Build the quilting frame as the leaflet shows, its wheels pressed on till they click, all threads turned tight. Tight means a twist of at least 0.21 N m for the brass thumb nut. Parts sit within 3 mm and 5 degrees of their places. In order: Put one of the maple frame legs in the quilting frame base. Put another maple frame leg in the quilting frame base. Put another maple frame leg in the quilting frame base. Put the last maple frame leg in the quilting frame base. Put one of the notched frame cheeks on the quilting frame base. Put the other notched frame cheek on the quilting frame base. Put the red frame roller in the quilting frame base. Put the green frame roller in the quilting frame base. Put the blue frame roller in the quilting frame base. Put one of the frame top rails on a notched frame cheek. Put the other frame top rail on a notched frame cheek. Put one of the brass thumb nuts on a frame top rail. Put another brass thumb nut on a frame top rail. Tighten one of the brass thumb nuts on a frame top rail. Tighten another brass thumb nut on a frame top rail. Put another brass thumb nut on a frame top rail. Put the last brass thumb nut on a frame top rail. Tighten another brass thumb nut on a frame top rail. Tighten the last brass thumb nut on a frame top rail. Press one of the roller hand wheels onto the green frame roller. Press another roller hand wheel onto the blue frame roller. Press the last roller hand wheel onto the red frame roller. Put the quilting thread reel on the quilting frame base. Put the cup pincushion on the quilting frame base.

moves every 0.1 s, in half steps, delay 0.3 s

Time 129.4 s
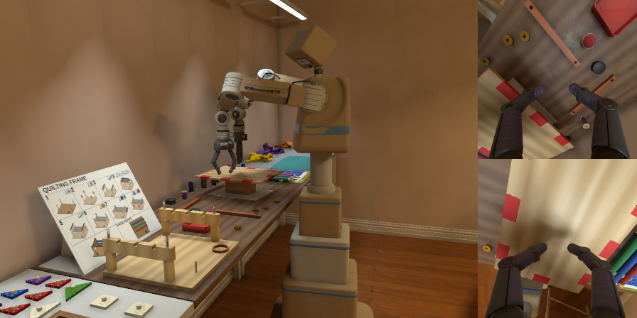C510 R501593740500600499517500599033t500475646i500525647e536494765 L483594680501600496409499459037t500527646i500473646e498501632

B499492493
B501486489
B501472480
B501458470
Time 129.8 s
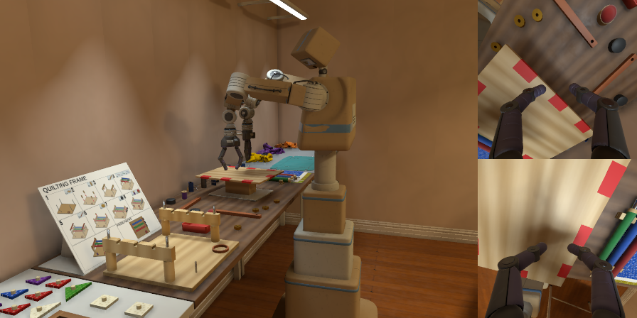C510 R509593754500600499522501597033t500475646i500525647e549494779 L488594695500600496407499464037t500527646i500473646e501501649

B501447462
B501441456
B501436453
B501439455
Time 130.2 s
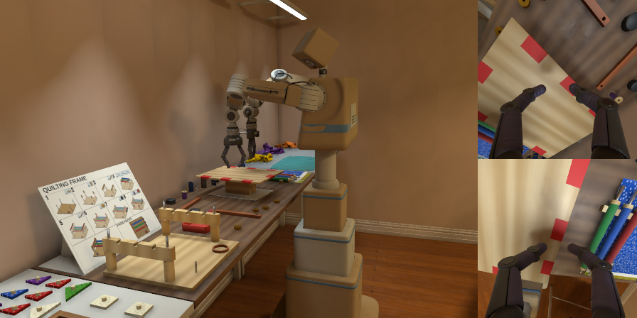C510 R517593772500600500529500596033t500475646i500525647e557494793 L493594714500600496405499470037t500527646i500473646e503501666

B501443458
B501451463
B501463472
B501476482
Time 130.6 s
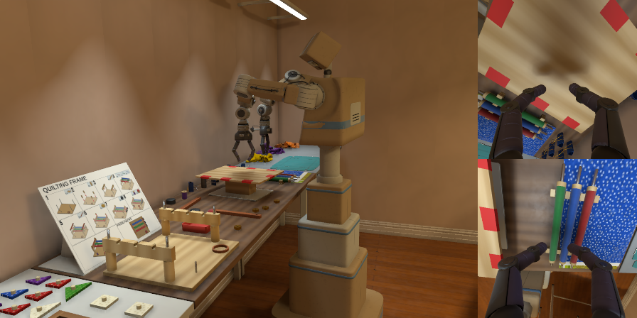C510 R538593806500600499541500591033t500475646i500525647e579494820 L505594752500600496402499483037t500527646i500473646e508501701

hold
hold
hold
hold
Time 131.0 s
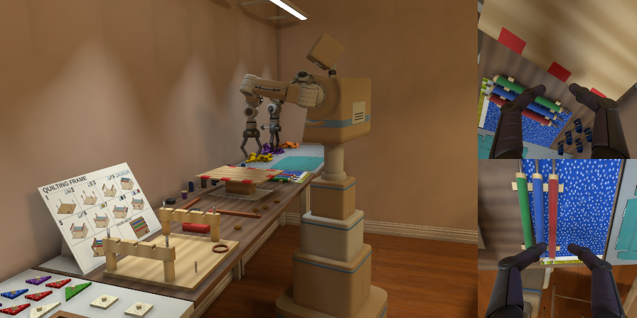C510 R551593824500600499547501588033t500475646i500525647e595494836 L515593772499600496401499490037t500527646i500473646e515501724

hold
hold
hold
hold
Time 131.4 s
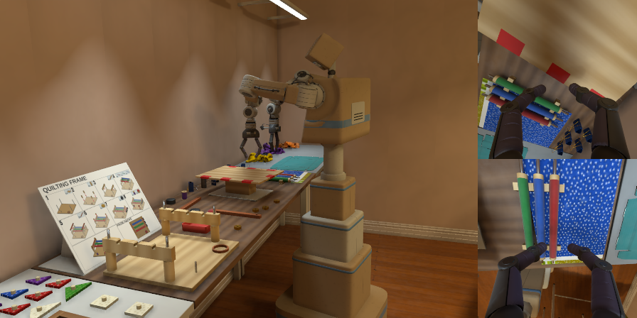C510 R550593822500600500547500588033t500475646i500525647e596494837 L514594771499600496401499490037t500527646i500473646e515501725

R504518498493500503500
R504542500485500510500
R505572502474500515500
R506592504467500518500e538596570
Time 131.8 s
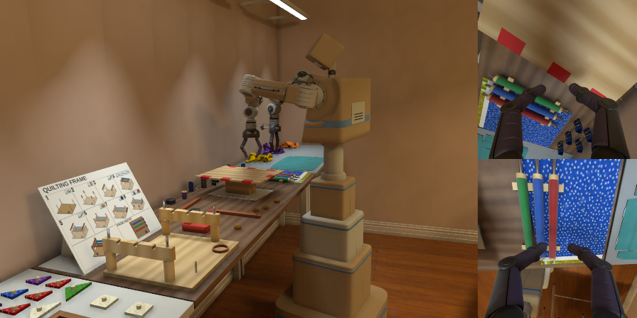C510 R550594823500600499547501588033t500475646i500525647e596494837 L514594771499600496401499490037t500527646i500473646e515501725

R507600505464500522500e547610566
R505596506466500521500
R504574503473500518500
R504550500482500513500
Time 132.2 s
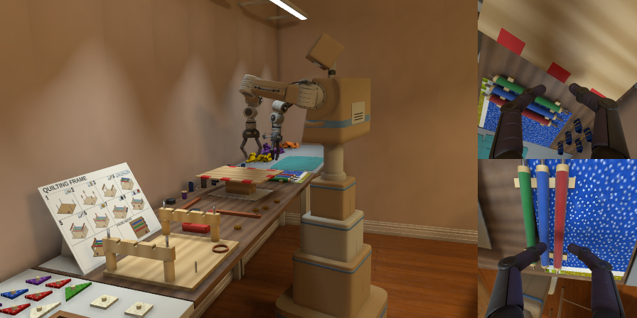C510 R550610823490597480546523586033t500475646i500525647e600506848 L514594771499600496401499490037t500527646i500473646e515501725

R504522498
hold
hold
hold
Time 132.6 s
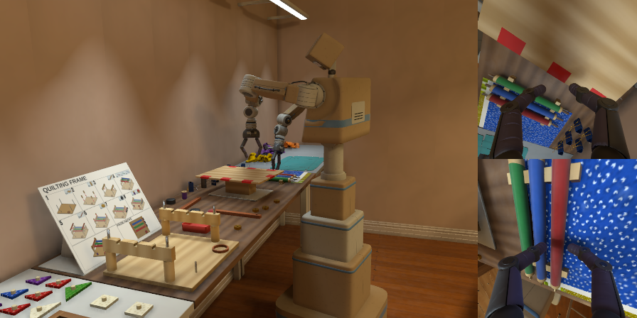C510 R551624823480591463543542580033t500475646i500525647e608523854 L514594771499600496401499490037t500527646i500473646e515501724

hold
hold
R501496497
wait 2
R497510493
R492522488497500499500
R491526486
R494520487500500500500
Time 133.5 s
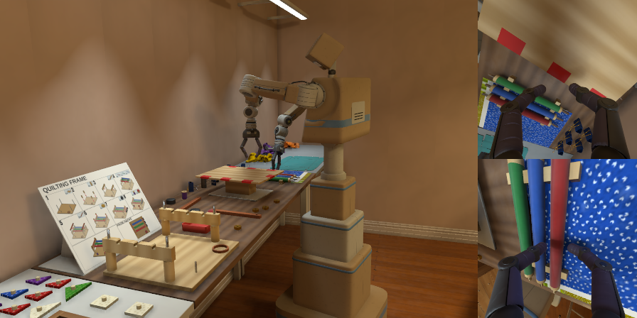C510 R550624823480591463542542580033t500475646i500525647e608524855 L514594771499600496401499490037t500527646i500473646e515501725

R497518488
R498514492
R499508494
hold
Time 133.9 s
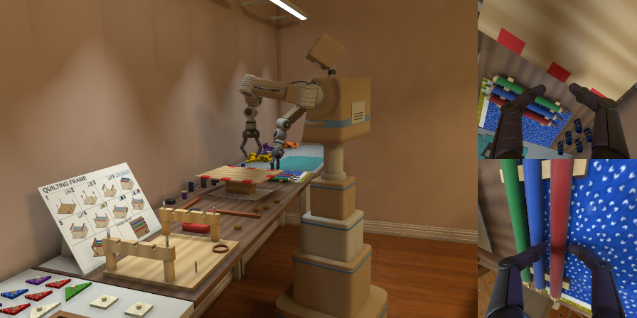C510 R549630821481591462543543580033t500475646i500525647e606528851 L514594771499600496401499490037t500527646i500473646e515501725

R502498499
hold
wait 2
Rt500505500i500494500
hold
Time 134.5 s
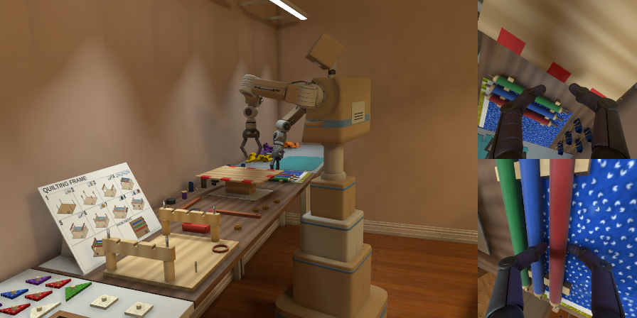C510 R548632820480591462543542580033t500475646i500525647e605530850 L514594771499600496401499490037t500527646i500473646e515501725

Rt500505500
Rt500501500i500498499
Rt500515494i500477490
Rt500530485i500458475
Rt500539475i500447459
Rt500537476i500448460
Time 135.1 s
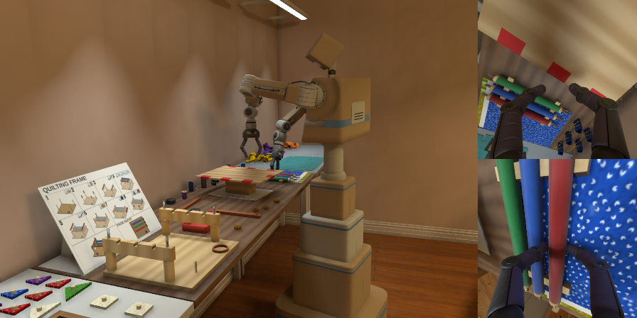C510 R548632820480591462543542580026t500479646i500521647e605530850 L514594771499600496401499490037t500527646i500473646e515501725

Rt500537477
Rt500536478
Ri500447460
hold
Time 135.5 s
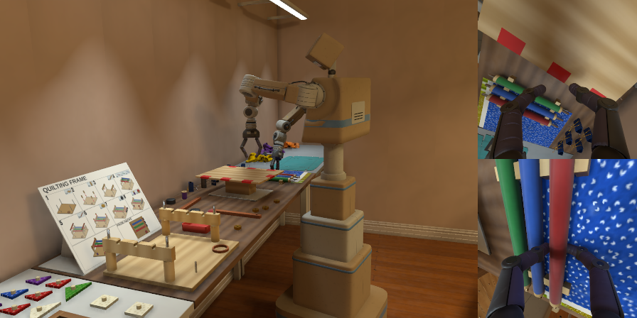C510 R548632820480591462543542580021t500482644i500520646e605530850 L514594771499600496401499490037t500527646i500473646e515501725

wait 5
R504472500 L505502502503508501500t500498500i500502500
R510448502502500499500 L509508505504520503500t500494499i500509498
R536434516509500496500 L516516510507536505500t500498500i500503500
R567438532516500492500 L521522516512550506500t500493499i500510498
R598454550523500487500e555452545 L526528521515564508500t500502501i500497502
R614476556526500485500e552466539 L527532525516572510500i500496501
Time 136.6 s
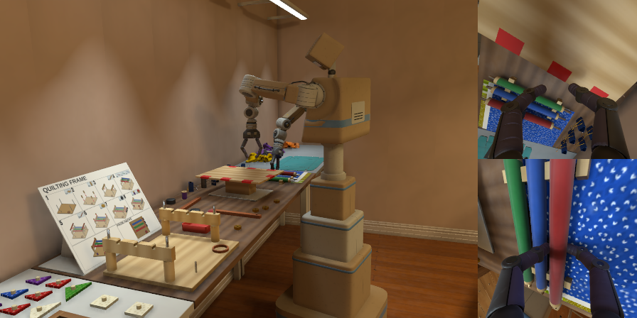C510 R549627820480591463543542580021t500482644i500520646e606526852 L515595772498600498400498496033t500525646i500475646e515501725

R623484561528500484500e560480537 L528534526518576509500
R623486561527500482500e558484532 L528536526518576509500
R608488554525500483500e552496524 L527536525517576507500i500499500
R593490546524500486500e539498517 L526536525518576509500
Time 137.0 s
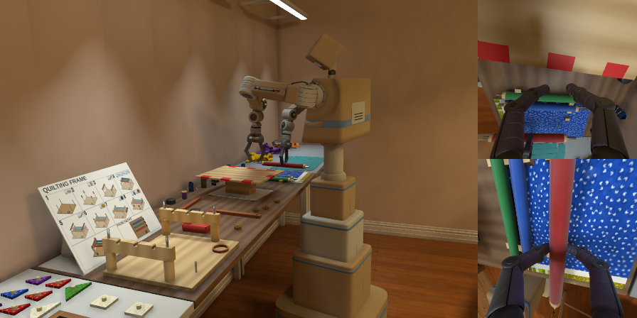C510 R566618830487596477545527585021t500482644i500520646e616516861 L519601777494599508408491538029t500524646i500478646e515503725

R569490533517500489500e530498512 L526536525518578509500e494536496
R545494520512500492500 L526536525518578509500e493546495
R522496509e503498501 L526536527518578509500e494552492
L526534525518576509500e498546496
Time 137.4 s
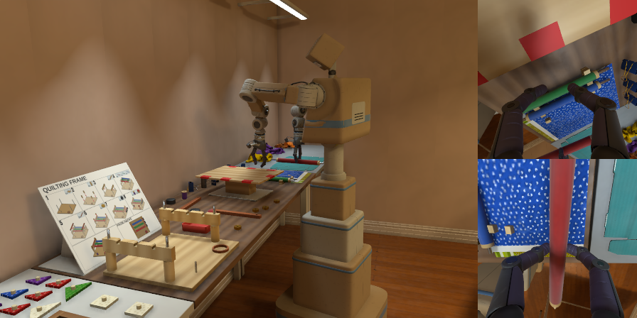C510 R589616842496600495547506588021t500482644i500520646e629513867 L525609784497597523442480579033t500525646i500475647e515507725

L526534525518574509500e502546499
L525536524517574507500e507544505
L522528523514562506500
L515520517512548506500
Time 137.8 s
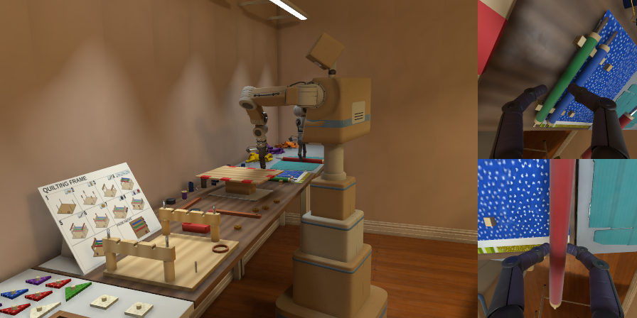C510 R595616846499600500548500588021t500482644i500520646e632513868 L530616790506594533493467594033t500525646i500475647e514516724

L511510508509530505500e505522502
L505506502505518502500e503522501
L502502499503508501500
hold
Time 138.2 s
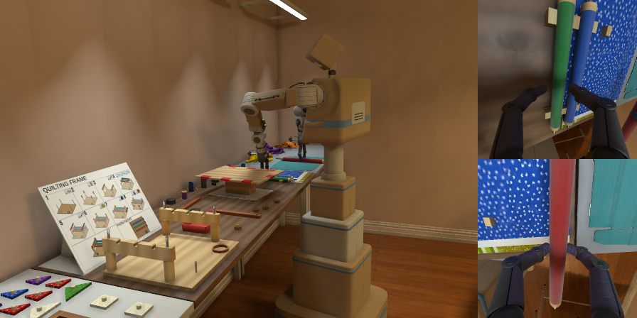C510 R595616846500600500547500588021t500482644i500520646e631513868 L535623795518591537535459584033t500525646i500475647e516523727

hold
hold
L500496496
hold
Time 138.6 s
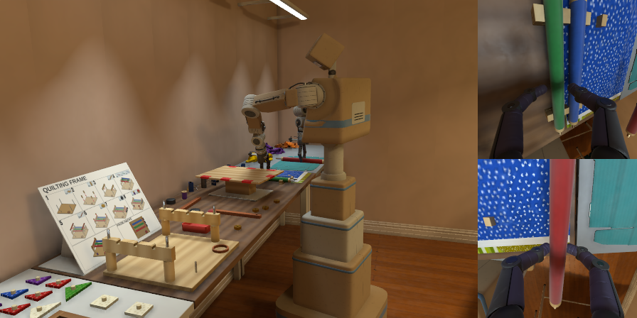C510 R595616846500600500547500588021t500482644i500520646e631513868 L536624796520591537543457580033t500525646i500475647e516525726

R500496496
hold
hold
hold
L505510502
